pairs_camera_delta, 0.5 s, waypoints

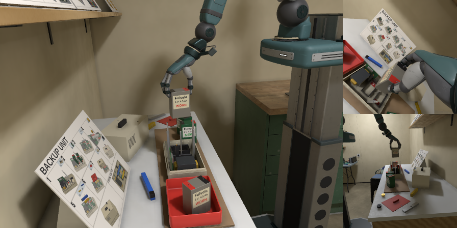R 28 -80 1018, 6 95 31, -97 13 -22, 64, tips 16 8 125, 21 86 125, 4 87 125. Camera 587, -5 -94 -35

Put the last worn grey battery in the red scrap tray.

position x=+13 y=+165 z=-125 rotation rx=-1.2 ry=-16.1 rz=-6.0 grip=-15 thumb thumb_x=+2 thumb_y=+33 thumb_z=-6 index index_x=-1 index_y=-22 index_z=-3 middle middle_x=+1 middle_y=-13 middle_z=-2
